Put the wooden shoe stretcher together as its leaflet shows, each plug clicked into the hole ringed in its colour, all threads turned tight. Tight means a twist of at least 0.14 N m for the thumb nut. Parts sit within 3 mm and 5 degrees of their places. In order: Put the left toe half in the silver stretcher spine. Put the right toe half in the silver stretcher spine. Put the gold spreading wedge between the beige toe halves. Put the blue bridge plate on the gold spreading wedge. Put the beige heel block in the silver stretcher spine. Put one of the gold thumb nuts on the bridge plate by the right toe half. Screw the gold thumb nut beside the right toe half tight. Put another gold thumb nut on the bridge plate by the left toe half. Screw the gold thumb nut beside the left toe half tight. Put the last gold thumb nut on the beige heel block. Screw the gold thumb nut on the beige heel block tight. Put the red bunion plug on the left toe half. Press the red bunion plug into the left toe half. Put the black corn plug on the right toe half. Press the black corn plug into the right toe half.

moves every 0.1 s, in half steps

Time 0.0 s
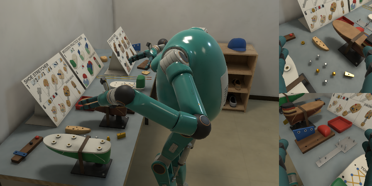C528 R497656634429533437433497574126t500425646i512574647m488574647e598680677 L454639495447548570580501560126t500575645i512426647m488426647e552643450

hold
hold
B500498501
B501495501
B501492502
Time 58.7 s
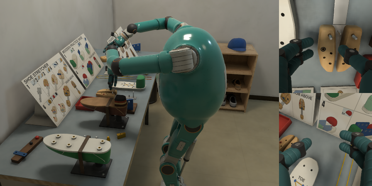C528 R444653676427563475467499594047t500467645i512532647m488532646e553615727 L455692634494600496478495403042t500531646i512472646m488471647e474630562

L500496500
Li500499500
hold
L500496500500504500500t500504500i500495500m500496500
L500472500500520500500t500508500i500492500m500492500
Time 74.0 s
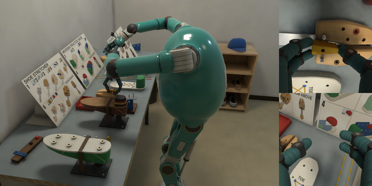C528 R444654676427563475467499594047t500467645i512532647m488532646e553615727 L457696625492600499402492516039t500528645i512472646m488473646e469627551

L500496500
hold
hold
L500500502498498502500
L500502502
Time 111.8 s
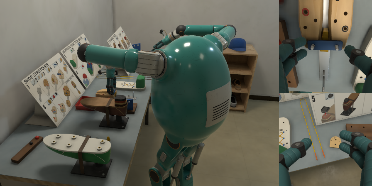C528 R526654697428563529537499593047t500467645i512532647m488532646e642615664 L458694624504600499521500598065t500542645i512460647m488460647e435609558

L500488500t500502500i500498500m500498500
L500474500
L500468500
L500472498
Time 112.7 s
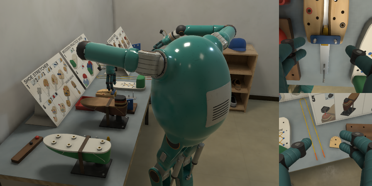C528 R526654697428563529537499593047t500467645i512532647m488532646e642615664 L458687624504600499521500598069t500544645i512458647m488458647e434606557

L498480496501512508500
L491460491504524516500
L478440482509536525500e493444473
L469430471513544531500
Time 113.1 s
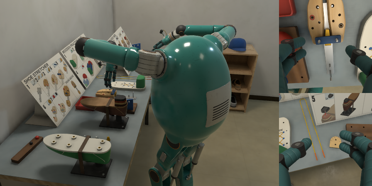C528 R526654697428563529537499593047t500467645i512532647m488532646e642615664 L455680622493600502536500593069t500544645i512458647m488458647e433599554

L462428466517548532500
L458430462519548532500
L454430460521548530500
L454432460523548528500
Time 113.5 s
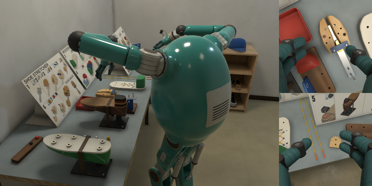C528 R526654697428563529537499593047t500467645i512532647m488532646e642615664 L446664615474594523567500574069t500544645i512458647m488458647e430588536

L456436462526546523500
L454438462528546521500
L452442461528544519500
L452446461528544515500
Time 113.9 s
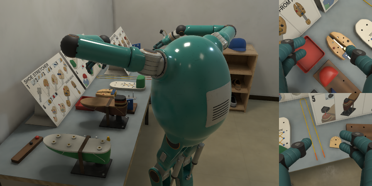C528 R526654697428563529537499593047t500467645i512532647m488532646e642615664 L437652608472583548586500551069t500544645i512458647m488458647e430585508

L454450460527544511500
L454454460527540509500
L458466466525532508500
L468480477519524504500
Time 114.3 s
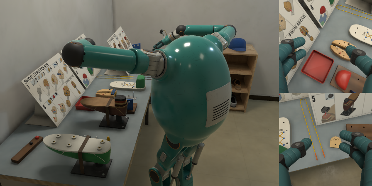C528 R526653697428563529537499593047t500467645i512532647m488532646e642615664 L427640600485568572598500520069t500544645i512458647m488458647e438585485

L481492488510514503500
hold
hold
L502500500
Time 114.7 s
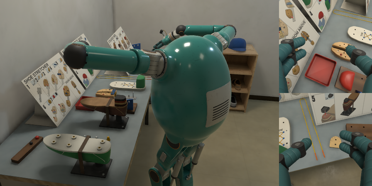C528 R526654697428563529537499593047t500467645i512532647m488532646e642615664 L425639599489564576599501514069t500544645i512458647m488458647e440585482

hold
hold
hold
B500498502
B499496505
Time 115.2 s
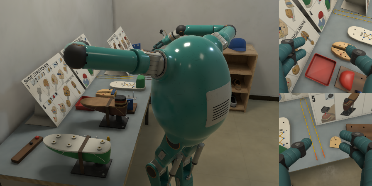C528 R526654697428563529537499593047t500467645i512532647m488532646e642615665 L425639598488564576599501515069t500544645i512458647m488458647e441585482

B499495508
B499493510
B498491512
B498489515
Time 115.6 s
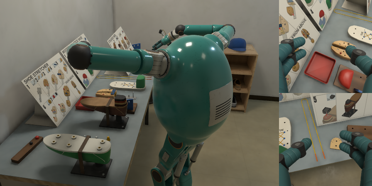C528 R525654697427563527534499594047t500467645i512532647m488532646e641615668 L426639596486564575598501518069t500544645i512458647m488458647e445585480

B498487518
B497485520
B497484522
B497482524
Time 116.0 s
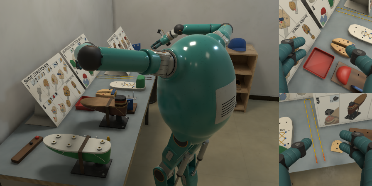C528 R522654698426563523529499596047t500467645i512532647m488532646e640615676 L429639592482564575597501522069t500544645i512458647m488458647e455585476

B497480527
B497479529
B496477531
B496476533
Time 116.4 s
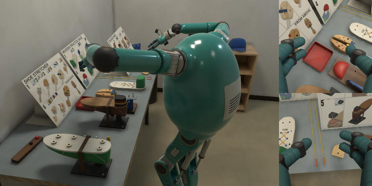C528 R517654700424563516520499598047t500467645i512532647m488532646e637615687 L435639585475564573595501532069t500544645i512458647m488458647e470585472

B496474536
B496472538
B495471539
L500500502 B495470541
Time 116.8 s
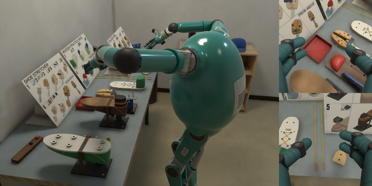C528 R512654700423563509511499599047t500467645i512532647m488532646e632615702 L441639578469564570591501541069t500544645i512458647m488458647e490585469

B495469543
B495468545
B495466546
B495465547
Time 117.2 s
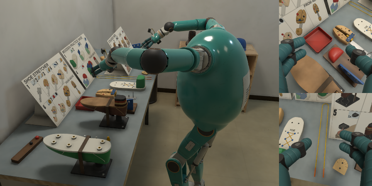C528 R504654700423563497496499600047t500467645i512532647m488532646e623615718 L452639569459564565584501554069t500544645i512458647m488458647e514585468

B495464549
B495463550
B495462551
B494462552
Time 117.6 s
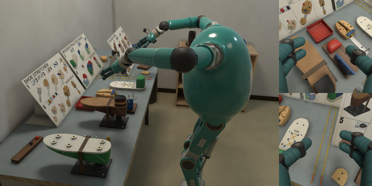C528 R497654699424563486481499598047t500467645i512532647m488532646e611615734 L465639562449564558575501566069t500544645i512458647m488458647e541585472

B494461553
B494460555
B494460555
B494459556
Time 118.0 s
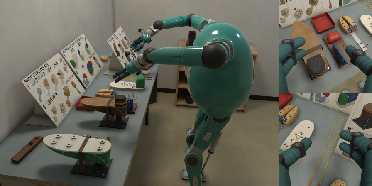C528 R489654697427563474465499594047t500467645i512532647m488532646e596615750 L479639556441564549564501577069t500544645i512458647m488458647e569585479

B495459556
B495459556
B494459556
B494458557
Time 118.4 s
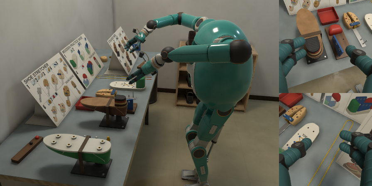C528 R481654693432563463452499588047t500467645i512532647m488532646e578615763 L493639553434564539552501586069t500544645i512458647m488458647e596585492

B494458557
B494458557
B494458556
B494459556
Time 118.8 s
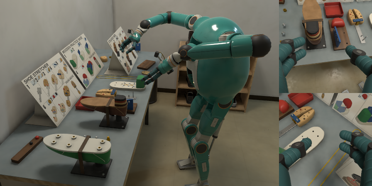C528 R474654688439563452437499578047t500467645i512532647m488532646e557615774 L510639552428564527536501593069t500544645i512458647m488458647e622585510

B494459556
B495459556
B495460555
B494461553
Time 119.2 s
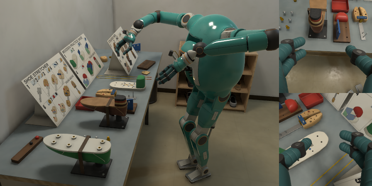C528 R468653682448563443425499566047t500467645i512532647m488532646e535615780 L526639553425564515520501598069t500544645i512458647m488458647e643585530

B494461553
B494462552
B495463551
B495464550
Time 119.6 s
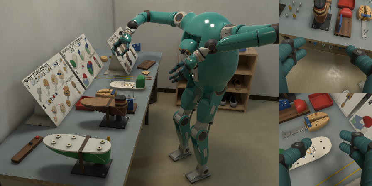C528 R462653675459563434415499552047t500467645i512532647m488532646e514615783 L542639558423564501502501600069t500544645i512458647m488458647e660585553

B495464548
B495465547
B495467545
B495468544
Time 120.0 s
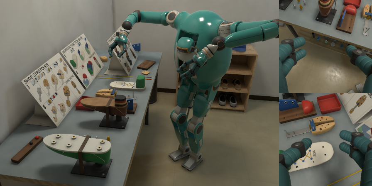C528 R459654668469563429408499539047t500467645i512532647m488532646e495615782 L554639564424564491488501599069t500544645i512458647m488458647e672585576

B495469542
B495470541
B495472539
B496473537
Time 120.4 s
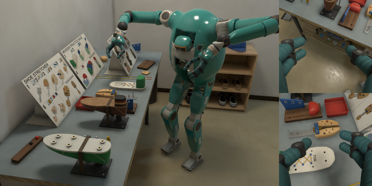C528 R457654662478563426404499528047t500467645i512532647m488532646e478615780 L564639570426564481476501597069t500544645i512458647m488458647e679585596

B496475535
B496476532
B496478530
B497479528
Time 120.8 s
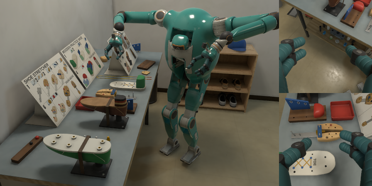C528 R456654657485563424402499518047t500467645i512532647m488532646e465615776 L572639576428564474467501594069t500544645i512458647m488458647e683585614

B497481526
B497483524
B497484522
B498486519
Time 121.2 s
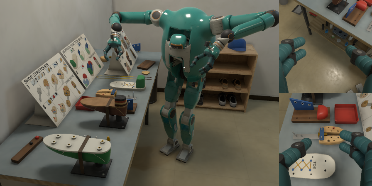C528 R455654653491563423401499511047t500467645i512532647m488532646e456615773 L577639581430564469460501592069t500544645i512458647m488458647e685585627

B498488516
B498490514
B498492512
B499493509
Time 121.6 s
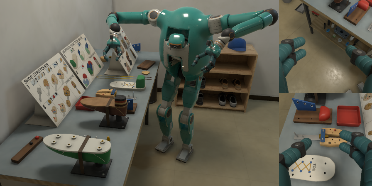C528 R455654650494563423400499507047t500467645i512532647m488532646e451615770 L580639584431564466456501590069t500544645i512458647m488458647e686585634

B499495506
B500497504
hold
hold
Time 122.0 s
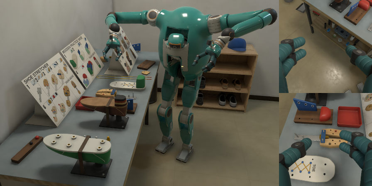C528 R455654650495563423400499505047t500467645i512532647m488532646e449615769 L580639585432564465455501589069t500544645i512458647m488458647e686585637

hold
hold
R500494500t500499500i500501500m500501500
R500468502504498500500t500490500i500509500m500509500
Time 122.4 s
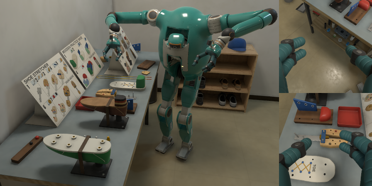C528 R455653650495563423400499505047t500467645i512532647m488532646e449615769 L580639585432564465455501589069t500544645i512458647m488458647e686585637

R500442504508494501500t500487500i500513500m500513500
R496422519512492501500
R492416539514492499500t500494500
R484424564516492498500
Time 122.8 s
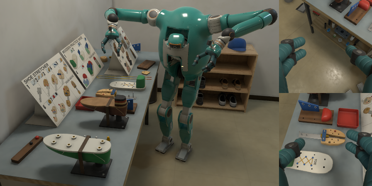C528 R454638654499569428400499501071t500455645i512544647m488544646e449605771 L580639585432564465455501589069t500544645i512458647m488458647e686585637

R480446584516490500500
R479464597516490500500
R478476601516490500500
R478484601516490500500
